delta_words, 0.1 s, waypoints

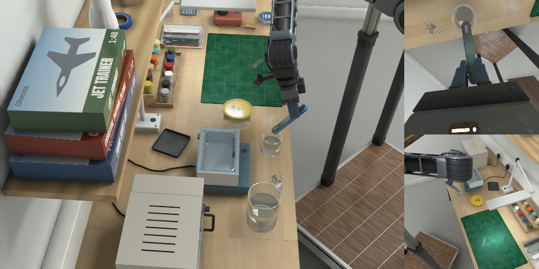R 294 1065 1168, 28 96 -1, 7 -1 100, 21. Camera 1245, 1 71 71, 100 -1 0

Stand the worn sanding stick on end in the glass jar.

R left 5 down 16 near 2 tipaway 0 close 2
